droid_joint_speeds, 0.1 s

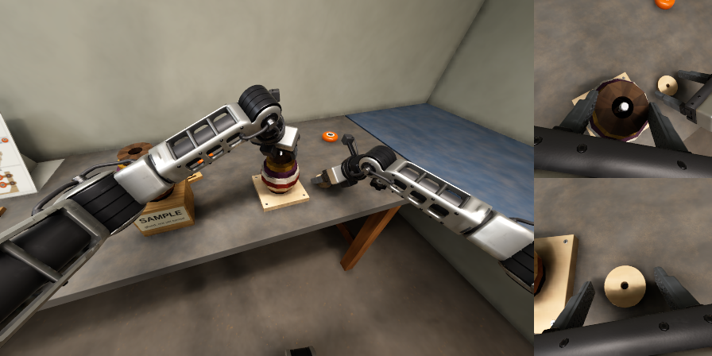R joints 36 49 -43 96 -131 55 14, 565 -254 32, 61 22 -76, 34 -94 0, 82. L joints 69 3 -63 81 -138 81 36, 551 -94 157, 50 -31 -81, -51 -86 0, 67. Torso joints 402. Base. Head -6 43. Camera 122 -9 461, 73 -8 -68, -10 -99 0

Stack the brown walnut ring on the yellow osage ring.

[-0.03, -0.01, -0.01, -0.05, -0.01, -0.07, -0.03, 0.26, -0.03, 0.00, -0.03, -0.02, -0.03, -0.04, 0.00, 0.51, 0.000, 0.000, 0.000, 0.00, 0.00, 0.00]
